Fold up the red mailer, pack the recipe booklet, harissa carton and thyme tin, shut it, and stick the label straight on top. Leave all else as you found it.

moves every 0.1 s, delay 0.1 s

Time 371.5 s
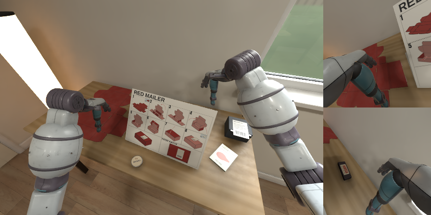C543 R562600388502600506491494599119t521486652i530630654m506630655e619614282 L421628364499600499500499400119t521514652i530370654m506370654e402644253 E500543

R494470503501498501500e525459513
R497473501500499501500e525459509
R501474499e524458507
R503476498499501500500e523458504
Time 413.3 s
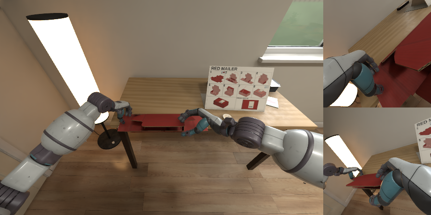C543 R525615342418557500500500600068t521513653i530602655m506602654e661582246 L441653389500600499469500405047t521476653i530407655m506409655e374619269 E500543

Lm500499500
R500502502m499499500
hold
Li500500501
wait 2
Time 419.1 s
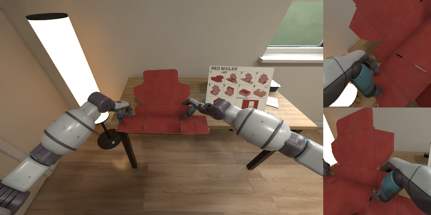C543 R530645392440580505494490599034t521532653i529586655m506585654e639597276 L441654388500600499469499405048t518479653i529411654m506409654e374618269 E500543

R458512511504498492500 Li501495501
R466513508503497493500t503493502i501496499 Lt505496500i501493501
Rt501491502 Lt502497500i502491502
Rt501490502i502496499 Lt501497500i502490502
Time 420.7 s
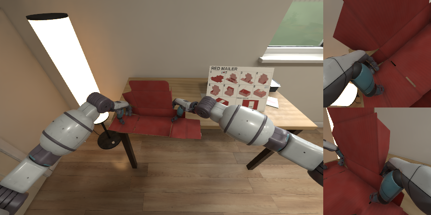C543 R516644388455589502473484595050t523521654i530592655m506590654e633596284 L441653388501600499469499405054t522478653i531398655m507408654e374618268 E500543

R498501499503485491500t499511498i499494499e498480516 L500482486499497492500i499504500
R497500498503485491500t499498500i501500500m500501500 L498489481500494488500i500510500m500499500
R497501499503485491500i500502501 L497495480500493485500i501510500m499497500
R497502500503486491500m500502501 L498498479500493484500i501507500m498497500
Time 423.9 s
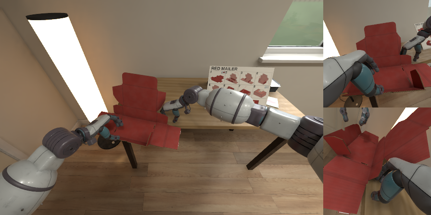C543 R513654386501600500409501541042t521527653i530589654m506589655e620583304 L442634348540588526498529404050t521478653i530407655m506407654e363626214 E500543

L499502485507502512500
L500505488507502511500
Rt501497500i501502501 L501508490506502511500
L502508491506502511500
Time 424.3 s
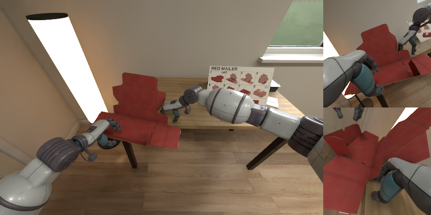C543 R513654386501600500409501541042t521527653i530589654m506589655e620583304 L441635341525591534490538408050t521478653i530407655m506407654e362624206 E500543

L502508491506502511500
L502508491506502510500
L501505494504501506500
Rt501500500
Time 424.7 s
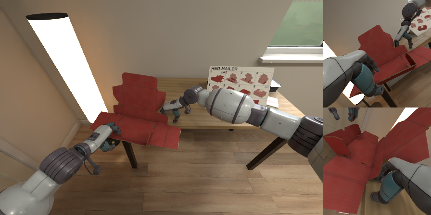C543 R513654386500600500409500541044t522525653i530589655m506589655e621583304 L441637337512590542481544412050t521478653i530407655m506407654e364626200 E500543

Rt500501500
Ri500503500
L500502502t500498500i500503500m500501501
L502508507t500494500i500506500m500505501
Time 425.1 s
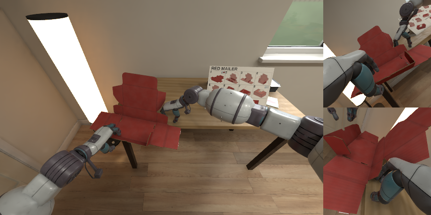C543 R513654386500600500409500541044t522525653i530589655m506589655e621583304 L441638336510590543480544413050t521478653i530407655m506407654e365626199 E500543

Rt500501500 L503516513501500500500t500491500i500509500m500508500
L503520516t500490500
Rt500502500 L503520516501500500500t500495500i500506500m500506500
Ri500502501 L503519516502500499500t500496500m500504500
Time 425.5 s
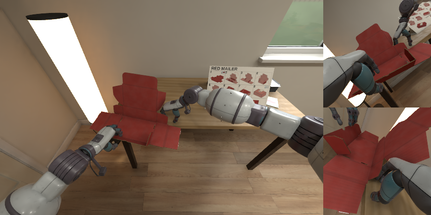C543 R513654386501600500409501541044t522525653i530590654m506589655e621583304 L442643341510589544480545413034t521469654i530415655m506414655e368629201 E500543

L504518514502500499500t500496499i500505499m500502499
L502512509t500499500i500501500m500502500
L501504504t500499500
Rt499501500 L500501501
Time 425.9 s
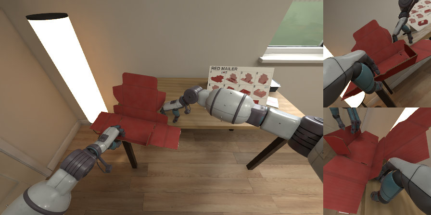C543 R513654386500600500409500541043t522526653i530590655m506590655e621583304 L443650346511588546480547414025t522465653i530420654m506418654e372633203 E500543

hold
Lt500498500i500503500m500502500
Rt499501500 Lt500495500i500506500m500506500
Lt500495500i500506500
Lt500495500i500507500m500506500
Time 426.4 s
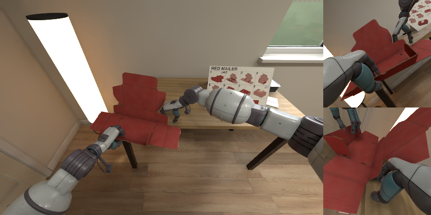C543 R513654386500600500409500541043t522526653i530590655m506590655e621583304 L443650346511588546480547414021t522463653i530422655m506421655e372633203 E500543

Lt500495500i500507500m500506500
Ri501502500 Lt500495500i500507500m500506500
Lt500495500i500507500m500506500
Lt499495500m500506500
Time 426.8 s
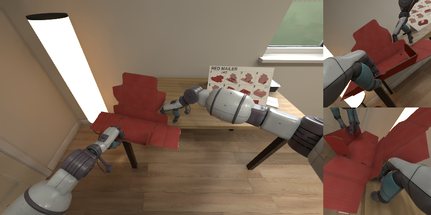C543 R513654386500600500409500541043t521526653i530590655m506590655e621583304 L443650346511588546480547414006t522457653i530430655m506429655e372633203 E500543

Lt499495500i500504499
Lt500493497i500507497m500502498
Lt502485494i500511495m500504496
Lt503478491i499515494m500506496
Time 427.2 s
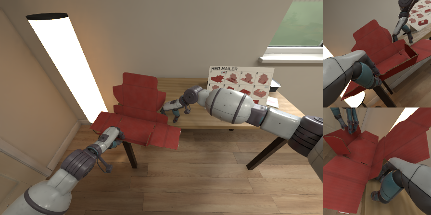C543 R513654386501600500409501541043t522527653i530590654m506590655e621583304 L443650346511588546480547414000t521454654i530434655m506433655e372633203 E500543

Lt502479492
Ri500501501
hold
hold
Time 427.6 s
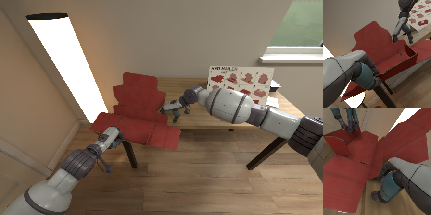C543 R513654386501600500409501541043t522527653i530590654m506589655e621583304 L443650346511588546480547414000t521453653i529435655m506434654e372633203 E500543

hold
R511499502
R523491504499501500500t499500500 L500500501
R531484506498506503500t500499500 L500497501
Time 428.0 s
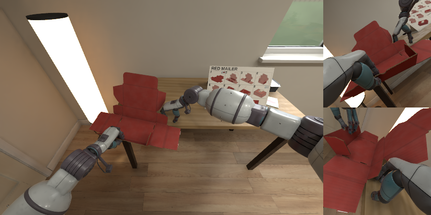C543 R514653386501600500409501541043t521527653i530591655m506590655e621582304 L443650346511588546480547414000t521453653i529435655m506434654e372633202 E500543

R532480505496511507500i500499500e523491485 L501494501e496498505
R532482504494514509500i500499499e524492483 L501493502e496498507
R530484504494515509500 L501493503
R529486503494515509500 L501493503
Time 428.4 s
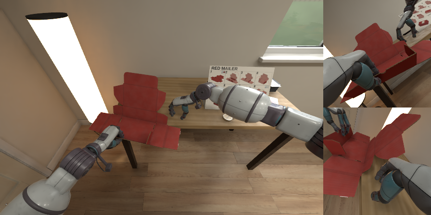C543 R527646388492600495415496553043t521526653i530590655m506590655e630579297 L443648347511588546480547414000t521453653i529435655m506434654e371632204 E500543

R529486503494516510500 L501494502
R529487504494516510500 L503496502
R528490505494515510500 L507498502500499500500
R525492507494514509500 L514500503500498500500
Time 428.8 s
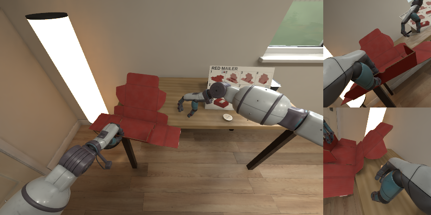C543 R538640389477597490430491571043t521526653i530590654m506590655e639578289 L444645347511588546480547414000t521452652i529435655m506434654e371632206 E500543

R523496509494513509500e510497489 L520500504500497501500
R521499512495513508500 L525500506500497501500
R520500513495513508500 L530500506500496500500
R519500512495513508500 L533501507500495500500
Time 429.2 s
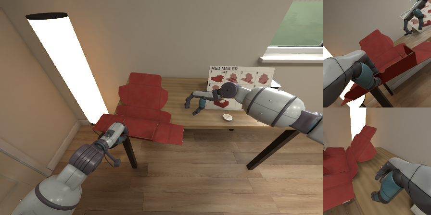C543 R547637393462592488447489584043t521526653i530590654m506590655e643577284 L451645349509588546483547413000t521452652i529435655m506434654e380640209 E500543

R519500512495513508500 L536500508500495501500
R519501512496513508500 L538500508500495501500
R518501513496513508500 L539500508500495500500
R519500512495513508500 L539501508500495500500e547517514
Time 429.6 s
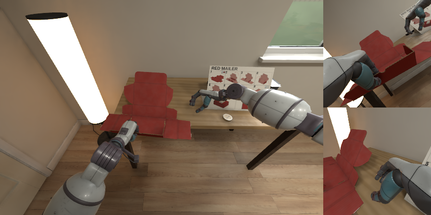C543 R554637398450586490465491593043t521526653i530590654m506590655e645579281 L466645352506588547489547412000t521452652i529435655m506434654e400650215 E500543

R518500512495513508500 L537500509500496501500e545513514
R519501512495513508500 L534500508500496501500e543511512
R518501512496513508500 L532500507500496500500e539509510
R519500512496513508500 L528500506500496500500e523504514
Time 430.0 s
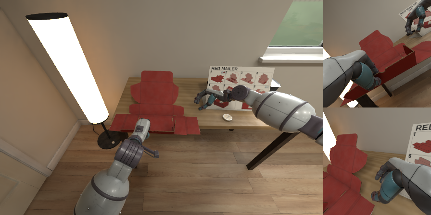C543 R562637404439579494484495599043t521526653i530590654m506590655e646579279 L481645356503588547495547412000t521452652i529435655m506434654e419657220 E500543

R517499511496512507500 L523500505500497500500e508500517
R510500507497508505500 L516500504e504500514
L510501502500499500500e506501506
L505500501
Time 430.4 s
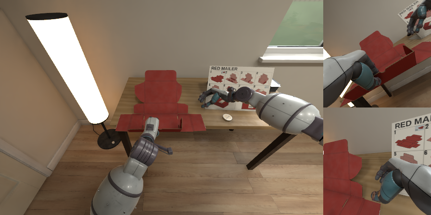C543 R568636408430572500500500600043t521526653i530590654m506590655e647579277 L490645358501588547499547412000t521452652i529435655m506434654e426658226 E500543

Lt503481493i500516493
L500501500
hold
hold
hold
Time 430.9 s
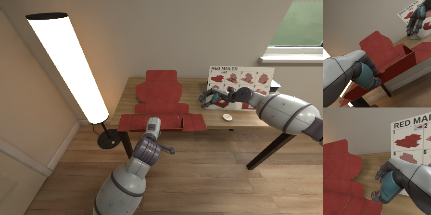C543 R568636408430572500500500600043t521526653i530590654m506590655e647579277 L492645358500588547500547412000t521452652i528435655m506434654e428658227 E500543

hold
R500499499
R500498498
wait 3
Rt501503500i500498500m500497500 Lt502489497i500510497m500503499
Rt501505500i500496500m500496500 Lt500498500i500502500m500501500
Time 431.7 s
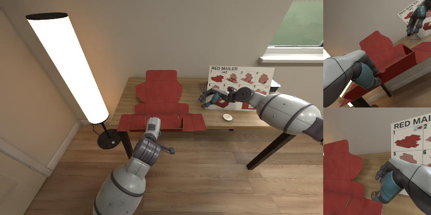C543 R568636408430572500500500600043t521526653i530590654m506590655e648579277 L492645358500588547500547412000t521452652i528435655m506434654e428658227 E500543

Ri500496500 Lt500501500i500499500m500499500
Rt500502500i500499500m500499500
Rt500506499i500497500m500498500 Lt500500499i500499499m500499499
Rt499500500i500499500m500499500 Lt500501500m500499500
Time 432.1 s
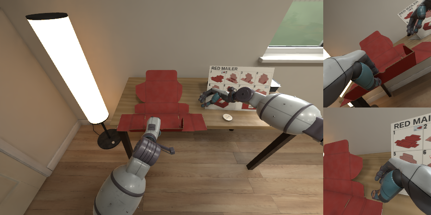C543 R568636408430572500500500600035t522531653i530586654m506586655e648579277 L492645358500588547500547412001t521454653i528433655m506433654e427658227 E500543

Rt500499500 Lt500504500i500496500m500496500
Lt500509500i500489499m500491500
Lt500512500i501486500m500488500
Lt500512500i501487500m500488500
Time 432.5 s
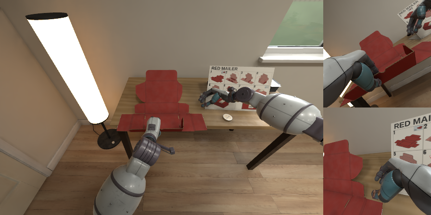C543 R568636408430572500500500600033t521531653i530585654m506585655e648579277 L492645358500588547500547412009t521458653i528429655m506428654e427658227 E500543

Lt500511500i501489500m500488500
Lt501509500i500491500m500490500
Li500494500
Lt500502500
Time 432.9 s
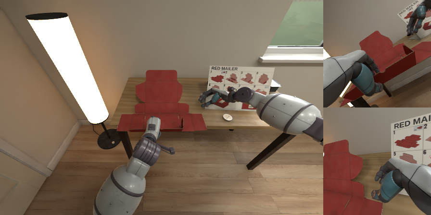C543 R568636408430572500500500600034t521531653i530585654m506585655e648579277 L492645358500588547500547412039t521472653i530413654m505413654e427658227 E500543

hold
hold
L500494497499500500500e495499507
L500480491496499500500e495497516
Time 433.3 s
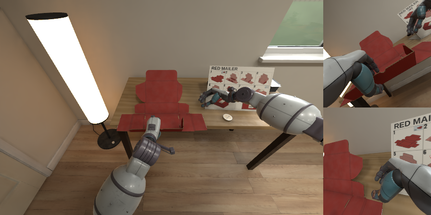C543 R568636408430572500500500600034t521531653i530585654m506585655e648579277 L492645358500588547500547412044t521474653i529410654m505410654e427658227 E500543

L499469488493500500500e500496524
L498468492491504501500
L498477499492509503500
L497487510494514504500
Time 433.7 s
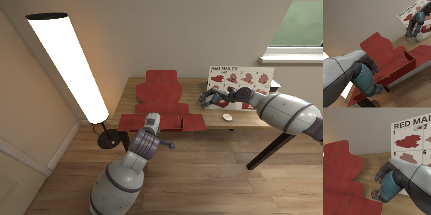C543 R568636408430572500500500600034t521531653i530585654m506585655e648579277 L491634355501592539497539408044t521474653i529410654m505410654e426656235 E500543

L495495517495517503500
L494498521496518503500
L495499521496519503500
L495499521496519503500
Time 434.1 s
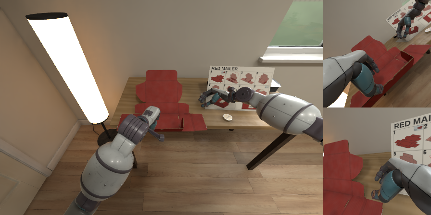C543 R568636408430572500500500600034t521531653i530585654m506585655e648579277 L490632361504595532472532409044t521474653i529410654m505410654e416651248 E500543

L495498521497519503500
L495499521497519503500
L495499521496519502500
L495499521496519502500
